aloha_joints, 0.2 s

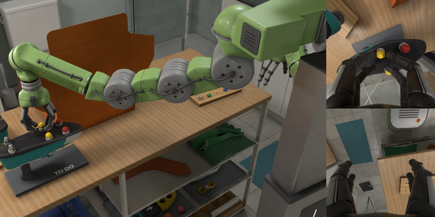R joints 24 -29 82 63 114 155 1, 416 -342 113, 0 0 -100, 0 100 0, 126, tips 18 -74 147, 18 74 147, -18 74 147, -18 -74 147. L joints 52 64 -3 50 116 149 141, 441 688 191, -6 1 -100, -26 -97 0, 22, tips 18 19 146, 18 -19 147, -18 -19 147, -18 19 147. Torso joints 752. Base. Camera -613 790 982, 71 -38 -59, -47 -88 1
[0.914, 1.120, -0.049, 0.874, 2.021, 2.592, 2.455, 0.18, 0.018, 0.019, 0.146, 0.018, -0.019, 0.147, -0.018, -0.019, 0.147, -0.018, 0.019, 0.147, 0.413, -0.510, 1.424, 1.099, 1.994, 2.699, 0.010, 1.00, 0.018, -0.074, 0.147, 0.018, 0.074, 0.147, -0.018, 0.074, 0.147, -0.018, -0.074, 0.147, 0.752, 0.000, 0.000, 0.000]

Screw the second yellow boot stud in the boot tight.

[0.915, 1.124, -0.060, 0.871, 2.034, 2.579, 2.514, 0.11, 0.018, 0.014, 0.146, 0.018, -0.014, 0.147, -0.018, -0.013, 0.147, -0.018, 0.014, 0.147, 0.412, -0.510, 1.424, 1.099, 1.994, 2.699, 0.010, 1.00, 0.018, -0.074, 0.147, 0.018, 0.074, 0.147, -0.018, 0.074, 0.147, -0.018, -0.074, 0.147, 0.752, 0.000, 0.000, 0.000]
